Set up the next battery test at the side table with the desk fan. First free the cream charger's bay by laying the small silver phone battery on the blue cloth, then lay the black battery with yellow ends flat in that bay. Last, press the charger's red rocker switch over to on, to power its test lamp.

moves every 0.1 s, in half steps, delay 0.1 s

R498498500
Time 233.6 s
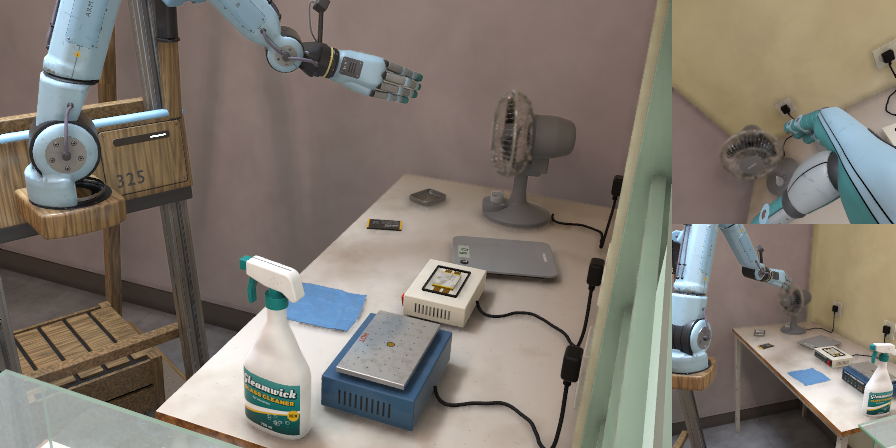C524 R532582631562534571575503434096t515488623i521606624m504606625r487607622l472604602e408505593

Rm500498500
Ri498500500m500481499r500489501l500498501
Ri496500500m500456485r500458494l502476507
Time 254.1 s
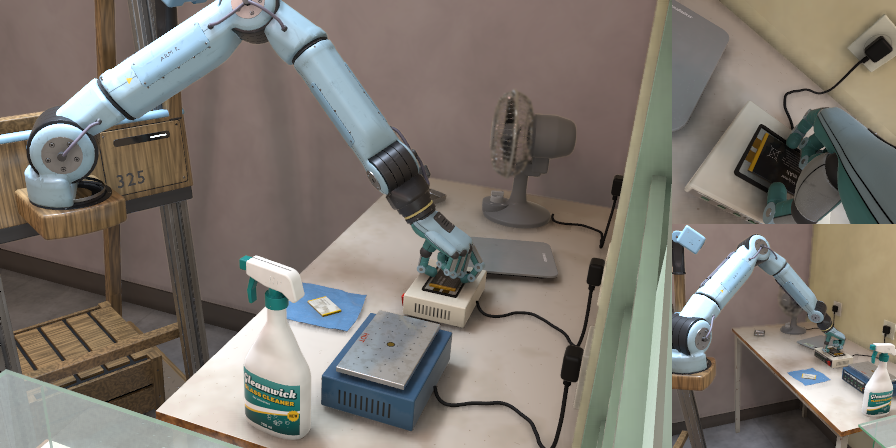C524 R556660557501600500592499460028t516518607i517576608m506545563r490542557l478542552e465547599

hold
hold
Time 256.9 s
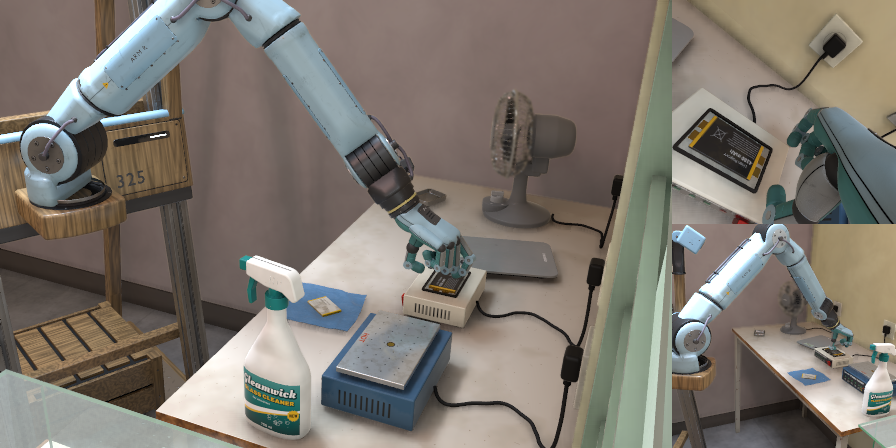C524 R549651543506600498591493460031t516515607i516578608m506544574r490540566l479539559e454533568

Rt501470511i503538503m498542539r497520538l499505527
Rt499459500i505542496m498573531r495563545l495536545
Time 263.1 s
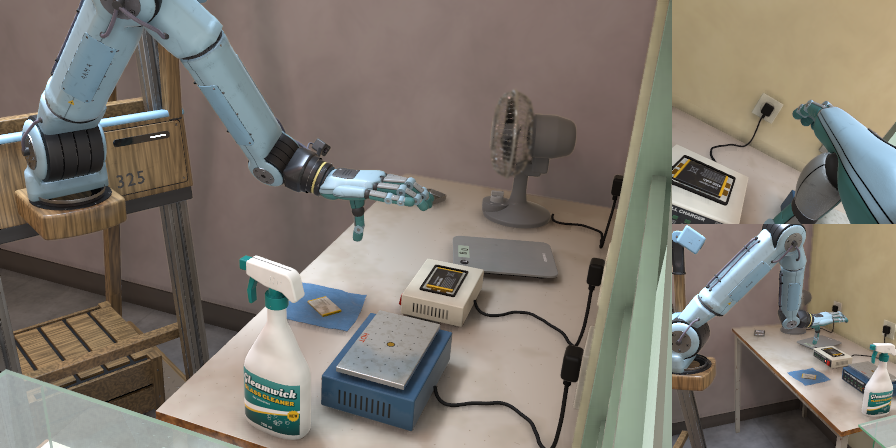C524 R529627548560579485571439464096t515469611i521625611m504625613r487626609l470621588e429528532

R498498500
hold
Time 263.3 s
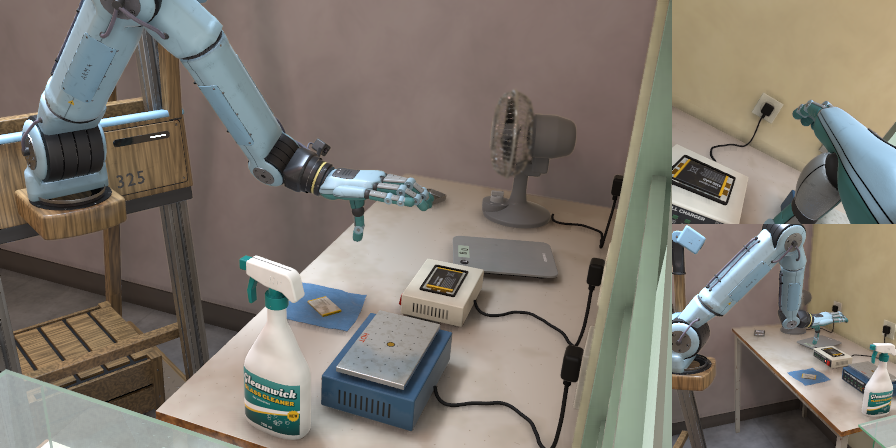C524 R529627548560579485571439464096t515469611i521625611m504625613r487626609l470621588e429528532

hold
hold
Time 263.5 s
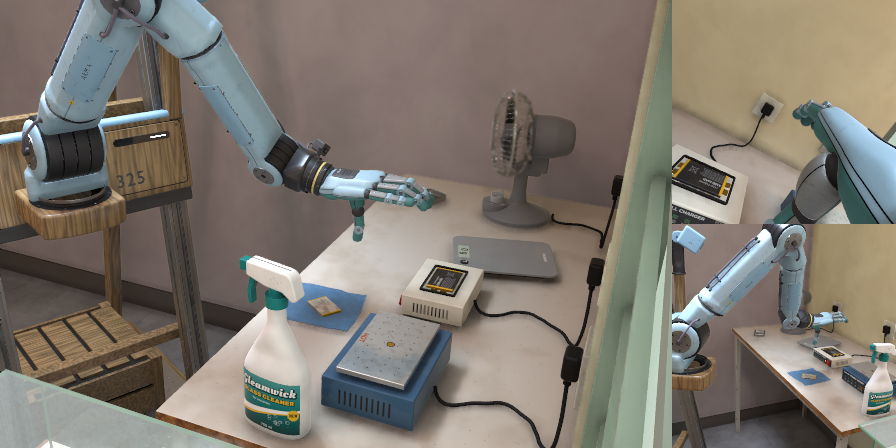C524 R529627548560579485571439464096t515469611i521625611m504625613r487626609l470621588e429528532

hold
hold
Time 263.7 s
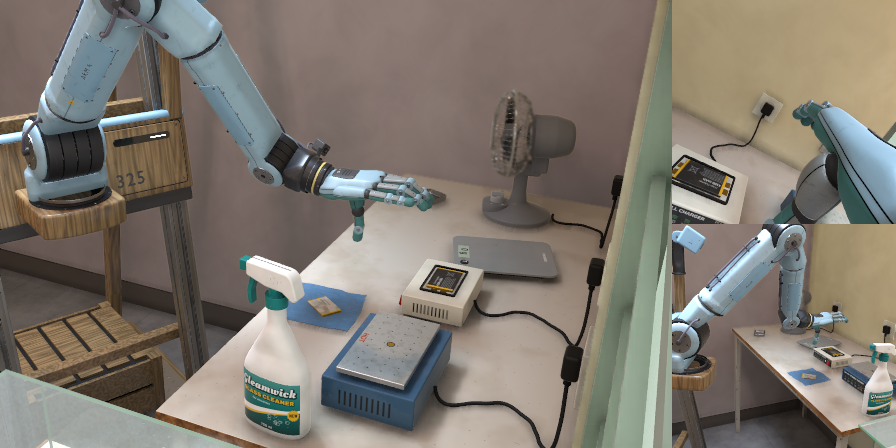C524 R529627548560579485571439464096t515469611i521625611m504625613r487626609l470621588e429528532

done
